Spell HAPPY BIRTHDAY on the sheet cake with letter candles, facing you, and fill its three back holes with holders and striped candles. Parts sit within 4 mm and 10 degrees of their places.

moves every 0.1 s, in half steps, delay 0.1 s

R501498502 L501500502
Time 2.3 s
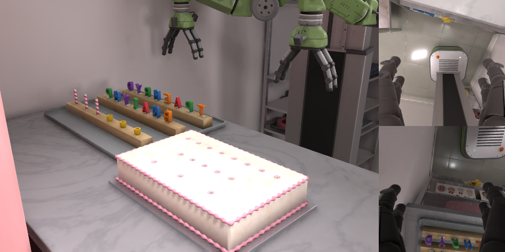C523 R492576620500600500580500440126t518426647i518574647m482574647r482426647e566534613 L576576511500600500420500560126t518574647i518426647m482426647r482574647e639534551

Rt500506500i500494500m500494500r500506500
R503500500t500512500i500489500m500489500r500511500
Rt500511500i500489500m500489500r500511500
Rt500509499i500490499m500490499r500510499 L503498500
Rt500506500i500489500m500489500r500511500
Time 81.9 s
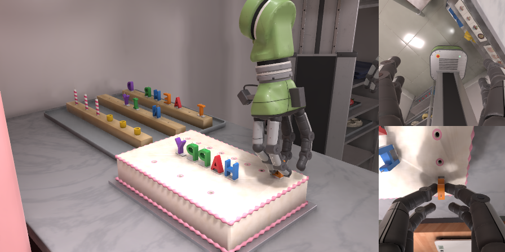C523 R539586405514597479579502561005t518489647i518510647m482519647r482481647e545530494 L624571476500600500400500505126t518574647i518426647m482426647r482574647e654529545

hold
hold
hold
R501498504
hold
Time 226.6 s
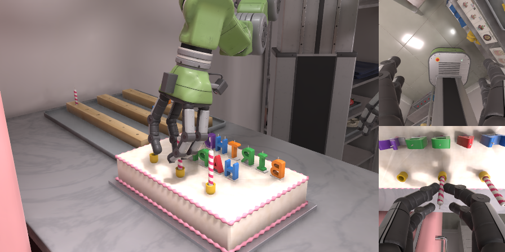C523 R490579408477596487565505424004t519490647i518510647m482520647r482480647e531540485 L624598476500600500400500505126t518574647i518426647m482426647r482574647e654557545

Rt500492500i500504500
Rt500491499i500505499
Rt500498500i500502500
R503496503t499504500i500499500
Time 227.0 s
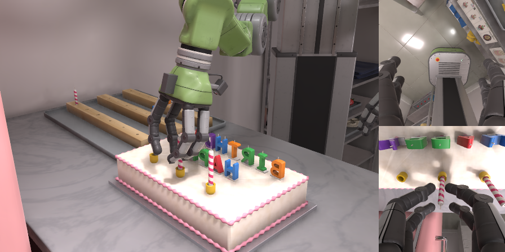C523 R490579407477596487565505424016t519482647i518514646m482520647r482480647e531540486 L624598476500600500400500505126t518574647i518426647m482426647r482574647e654557545

Rt499506500
Ri500498500
Rt500502500
Rt500501500
Rt500501500
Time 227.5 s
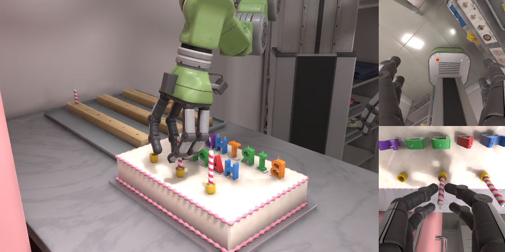C523 R490579408477596487565505424008t518488647i518512646m482520647r482480647e531540486 L624598476500600500400500505126t518574647i518426647m482426647r482574647e654557545

hold
hold
R503476503t500492500i500508500
R503452503
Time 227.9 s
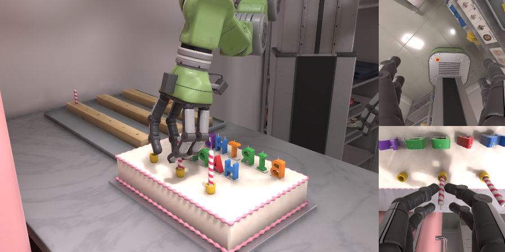C523 R490578408477596487565505424010t518487647i518513646m482520647r482480647e531540485 L624598476500600500400500505126t518574647i518426647m482426647r482574647e654557545

R501430502500500500500
R501422502
R503430503t500499500
R503446503
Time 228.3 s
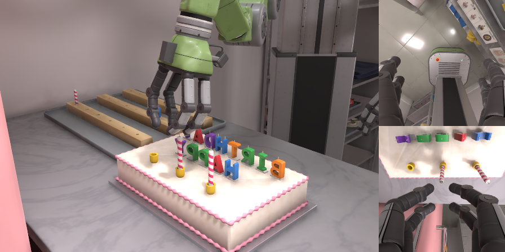C523 R490563408477596486565505424023t518480647i518520646m482520647r482480647e530533483 L624598476500600500400500505126t518574647i518426647m482426647r482574647e654557545

R503470503
hold
hold
B499499501
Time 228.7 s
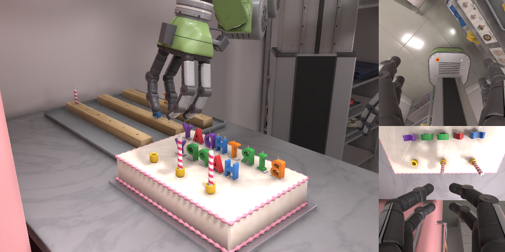C523 R490560408477596487565505424024t518480647i518520646m482520647r482480647e530530482 L624598476500600500400500505126t518574647i518426647m482426647r482574647e654557545

B495493511
B488484528
B481475542
B479473545
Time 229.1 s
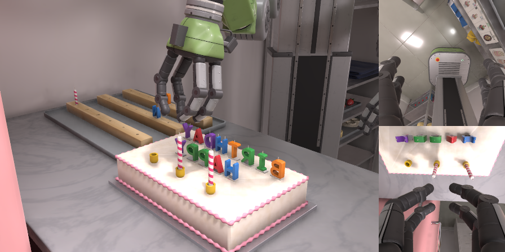C523 R497560404478596485570506429024t518480647i518520646m482520647r482480647e530531482 L626598482500600501400500498126t518574647i518426647m482426647r482574647e650557553

B483478536
B492489518
hold
R514502489
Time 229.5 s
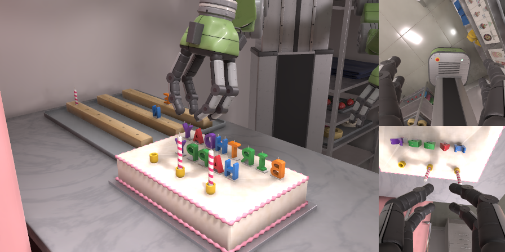C523 R500559403479596483575505434024t518480647i518520646m482520647r482480647e531530481 L624597490501600500400501492126t518574647i518426647m482426647r482574647e645557560

hold
hold
hold
hold
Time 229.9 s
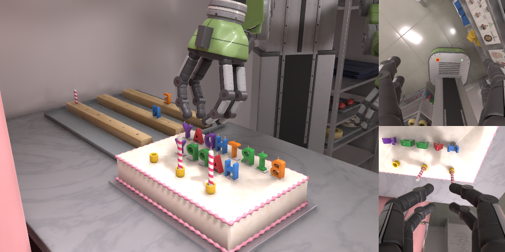C523 R502560402479596484575505434024t518480647i518520646m482520647r482480647e531531481 L626598488500600500400500492126t518574647i518426647m482426647r482574647e646557560

hold
hold
hold
hold
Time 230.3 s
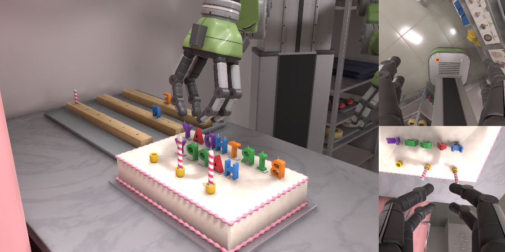C523 R502560402479596484575505434024t518480647i518520646m482520647r482480647e531530481 L626598488500600500400500492126t518574647i518426647m482426647r482574647e645557560

R486502530500492500500
R465508558502484499500
R450514580502478496500
R443516591502476496500
